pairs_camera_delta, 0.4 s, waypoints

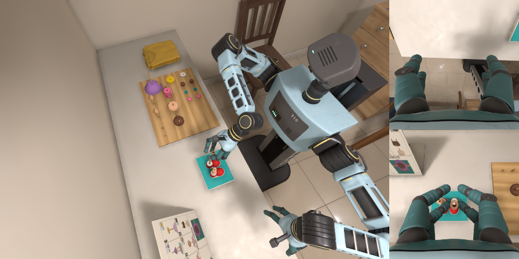R 68 98 782, -56 57 61, -37 -82 43, 12, tips 19 -14 131, 19 14 131, -19 14 131, -19 -14 131. L 298 342 644, 2 46 89, -39 -82 43, 112, tips 19 66 131, 19 -66 131, -19 -66 131, -19 66 131. Base. Camera 945, -2 -46 -89

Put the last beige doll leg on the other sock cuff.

R: position x=-9 y=+10 z=+11 rotation rx=-0.1 ry=-0.1 rz=+0.0 grip=+1 thumb thumb_x=+0 thumb_y=+0 thumb_z=+0 index index_x=+0 index_y=+1 index_z=+0 middle middle_x=+0 middle_y=-5 middle_z=-1 ring ring_x=+0 ring_y=+5 ring_z=-2 | L: position x=+0 y=+0 z=+0 rotation rx=+0.0 ry=+0.1 rz=+0.0 | base forward=+0 left=+0 turn_left=+0.0
